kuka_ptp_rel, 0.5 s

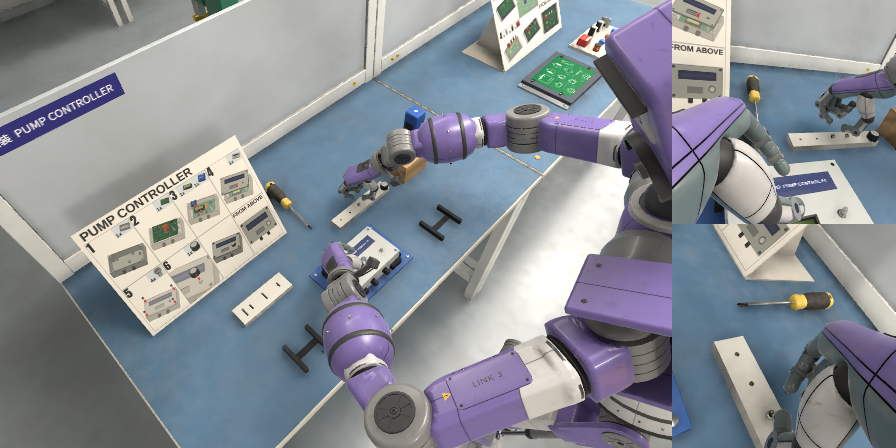R joints 82 23 -78 59 59 -43 16, 638 -91 38, -3 -1 -100, 90 43 -4, 8, tips 17 30 106, 18 64 108, 7 43 74, -10 40 66. L joints 80 55 -88 95 101 -16 23, 517 103 107, -12 -70 -70, -99 17 0, 13, tips 15 -27 124, 15 -67 125, 6 -43 75, -10 -40 66. Torso joints 476. Base. Camera 214 596 1006, 35 -48 -80, -82 -57 -2

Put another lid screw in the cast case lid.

R: PTP_REL {A1 -0.52, A2 -0.56, A3 0.01, A4 -1.25, A5 0.08, A6 0.80, A7 -0.65}
R: GRIP(8.5)
L: PTP_REL {A1 -0.04, A2 -0.01, A3 0.06, A4 -0.05, A5 0.09, A6 -0.03, A7 -0.11}
L: GRIP(13.1)
